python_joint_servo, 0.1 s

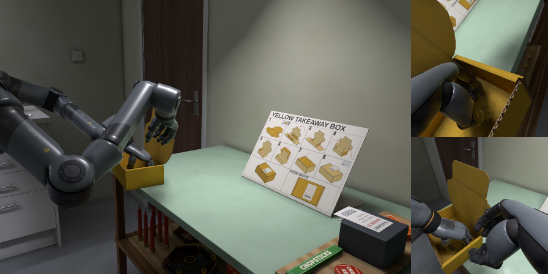R joints 24 46 -7 115 81 -79 27, 545 -151 1004, -28 52 -80, 91 42 -4, 32, tips 16 23 123, 26 71 124, 6 71 125, -15 71 121. L joints 63 41 -84 105 39 -51 57, 544 -38 820, -5 2 -100, -81 58 5, 26, tips 17 -26 124, 25 -68 125, 6 -68 125, -15 -69 121. Torso joints 631. Base. Camera 56 -1101 1261, 58 78 -23, 80 -60 2
right.servo_j([0.421, 0.802, -0.128, 2.004, 1.410, -1.379, 0.479])
right.gripper.move(0.032)
right.move_thumb(0.016, 0.023, 0.123)
right.move_index(0.026, 0.071, 0.124)
right.move_middle(0.006, 0.071, 0.125)
right.move_ring(-0.015, 0.071, 0.121)
left.servo_j([1.096, 0.724, -1.466, 1.837, 0.684, -0.896, 1.002])
left.gripper.move(0.026)
left.move_thumb(0.017, -0.026, 0.124)
left.move_index(0.025, -0.068, 0.125)
left.move_middle(0.006, -0.068, 0.125)
left.move_ring(-0.015, -0.069, 0.121)
torso.move(0.631)
base.move(0.000, 0.000, 0.000)

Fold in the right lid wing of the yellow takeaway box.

right.servo_j([0.430, 0.763, -0.084, 1.939, 1.333, -1.290, 0.753])
right.move_middle(0.006, 0.071, 0.124)
right.move_ring(-0.014, 0.071, 0.121)
left.servo_j([1.080, 0.710, -1.473, 1.812, 0.668, -0.881, 1.002])
left.move_index(0.026, -0.068, 0.125)
left.move_middle(0.006, -0.068, 0.124)
left.move_ring(-0.015, -0.069, 0.122)
